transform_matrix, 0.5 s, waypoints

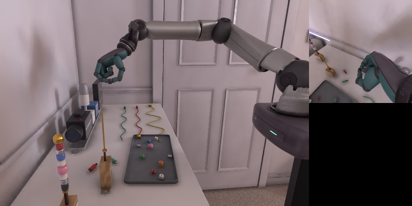R 661 -55 260, -8 42 -91, 98 18 0, 3, tips 18 33 107, 18 58 108, 6 45 63, -10 43 56, -22 42 51. Base. Camera 502 654 401, 1 -96 -28, -100 -1 0
matrix: -0.165 0.983 -0.076 0.661 0.891 0.181 0.417 -0.055 0.424 0.002 -0.906 0.260; gripper: 0.003; thumb: 0.018 0.033 0.107; index: 0.018 0.058 0.108; middle: 0.006 0.045 0.063; ring: -0.010 0.043 0.056; little: -0.022 0.042 0.051
base: 0.000 0.000 0.000

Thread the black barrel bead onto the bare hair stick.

matrix: -0.165 0.983 -0.075 0.661 0.891 0.181 0.417 -0.055 0.424 0.001 -0.906 0.260; gripper: 0.000; thumb: 0.018 0.039 0.104; index: 0.020 0.050 0.104; ring: -0.011 0.042 0.056
base: -0.001 0.022 0.000
